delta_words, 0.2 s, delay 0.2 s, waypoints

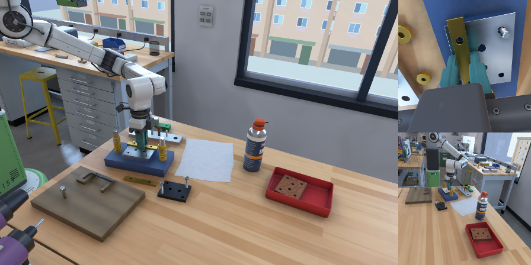R -190 600 898, 0 100 0, -24 0 -97, 17. Base. Camera 667, 2 51 86, 100 -4 0

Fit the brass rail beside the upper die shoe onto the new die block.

R right 0 tipaway 0 open 14 B500500500
